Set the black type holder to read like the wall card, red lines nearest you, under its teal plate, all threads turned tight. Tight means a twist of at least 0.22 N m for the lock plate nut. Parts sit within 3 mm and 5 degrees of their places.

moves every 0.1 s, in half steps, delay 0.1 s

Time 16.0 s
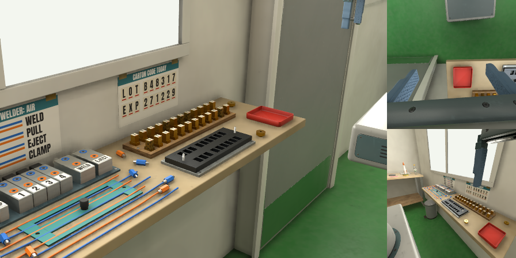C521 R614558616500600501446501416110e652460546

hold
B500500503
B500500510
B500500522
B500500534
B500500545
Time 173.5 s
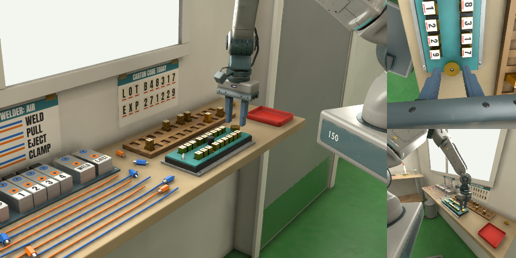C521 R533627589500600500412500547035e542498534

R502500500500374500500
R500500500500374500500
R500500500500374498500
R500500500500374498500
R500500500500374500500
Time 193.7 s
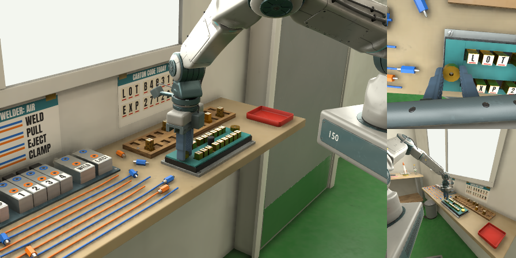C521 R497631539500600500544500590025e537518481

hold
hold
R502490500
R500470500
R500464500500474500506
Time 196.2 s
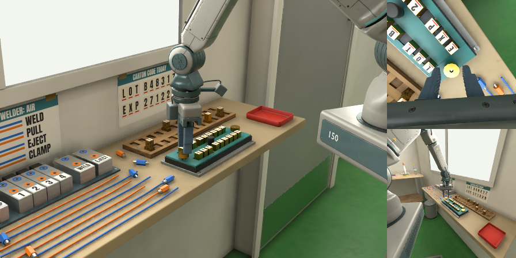C521 R497626539500600500542500409035e544494521

R500500500500374500500
R500500500500374500500
R500500500500374500500e507500542
R500500500500374498500
R502500500500374498500
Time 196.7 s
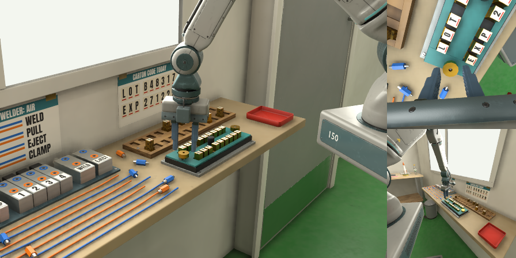C521 R497626540499600500600501498035e546493533

R500500502500374500500
R500500500498374500500
R500500500500400500500
R500500500500448500500
hold
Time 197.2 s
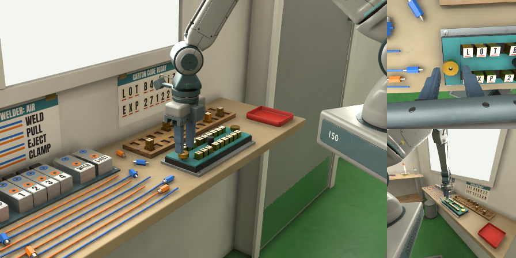C521 R497626540500600500550500587035e548495545

hold
hold
R498516498
R498530498
R498530498
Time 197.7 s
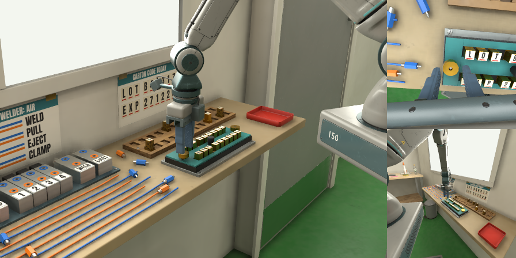C521 R497627539500600500544500590035e547496546

R500516500500500500465
hold
hold
hold
R500500498500508500500
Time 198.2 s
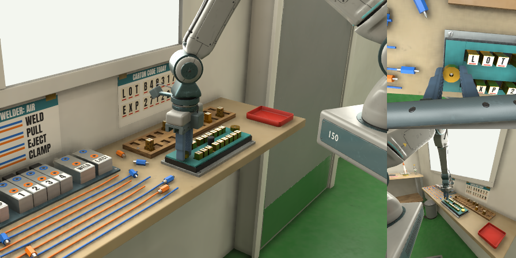C521 R497631539500600500544500590025e545499546

R500500498500550500500
R500500498500596500500
R500500500500622500500e491492447
R500500500500626500500
R500500500502626500500
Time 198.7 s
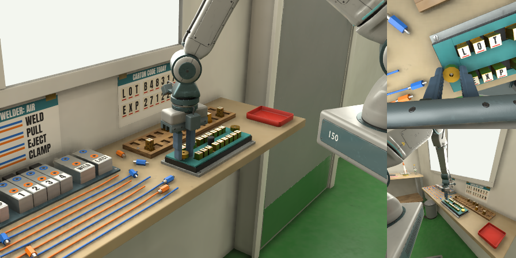C521 R497631539500600500585500553025e544498539

R500500500502626500500
R502500500502626500500
R502500500502626500500
R502500500502626500500
R502500500502626500500
